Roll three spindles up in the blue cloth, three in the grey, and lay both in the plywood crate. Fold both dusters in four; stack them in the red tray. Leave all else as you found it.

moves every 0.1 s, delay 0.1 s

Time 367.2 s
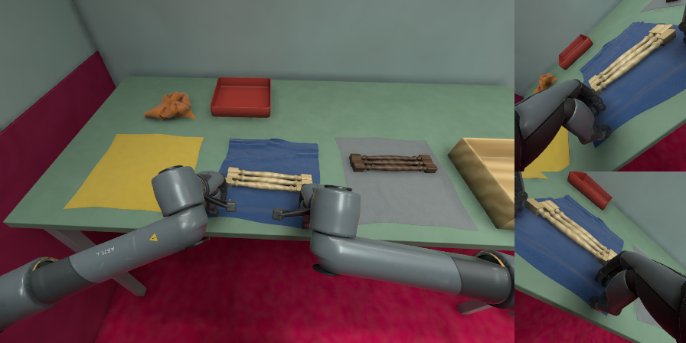C549 R530629327500600500514500599029t517524624i526570624m506570624r485570621e611587267 L475630335501600500486500401030t516477624i526430624m506430624r485429621e395597263 E500549

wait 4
R500504500
hold
Rm500501500
R501504501t501500500 Lt500500499
Rt500505500i500496500m500496500r500495500 Lt500495500i500504500m500505500r500505500
L499504500499500501500
R501503500i500496500m500496500r500495500 Lt499497500i500504500r500506500
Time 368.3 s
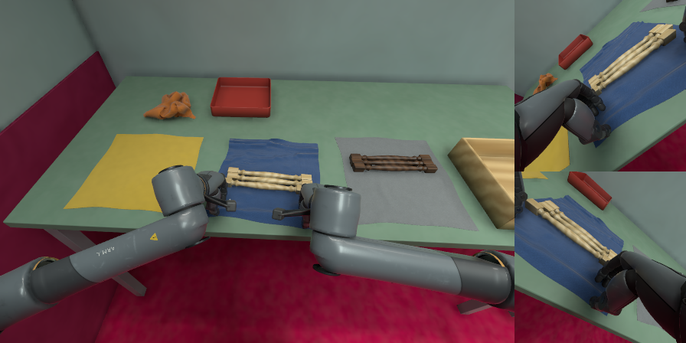C549 R530629327500600500514500599026t517525624i525568625m506568624r486567621e611587267 L475630336501600500486500401026t517474623i525432624m506432624r486432621e395597263 E500549

R501503501t500505500i500496500m500495500r500495500 L500504501t499496500i500504500m500505500r500505500
Rt500505500i500496500r500495500 L500504502i500504500r500505500
R500503502t500505500i500495500m500495500r500495500 Lt500496500i500504500m500505500r501506500
Rt500505500i500495500m500495500r500495500 L499504501t500496500i500504500m500505500r500506500
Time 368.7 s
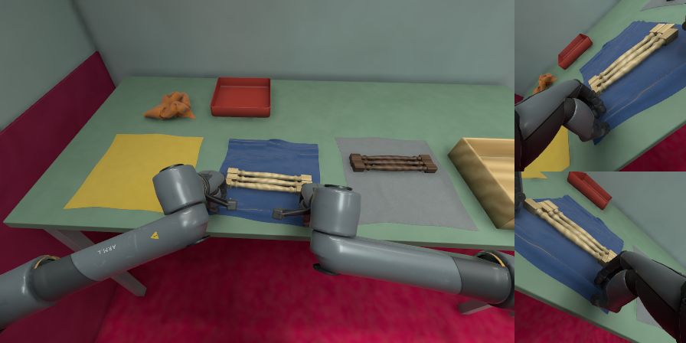C549 R530629327500600500514500599017t517530624i525563625m506563624r486561621e611587267 L475630336500600499486500401017t516471624i525437624m506438624r486439621e395597264 E500549

R501504502t500506500i500495500m500495500r500495500 L500504502t500495500i500504500m500505500r501506500
R501503502t500506500i500495500m500495500r500495500 Lt500495500i500504500m500505500r501506500
R501503502t501507499i499495500m500495500r500495500 Lt501495500i500504500m500505500r501506500
R501504503t501507499i499494500m500495500r500495500 L499504502t501495500i500504500m500505500r501506500
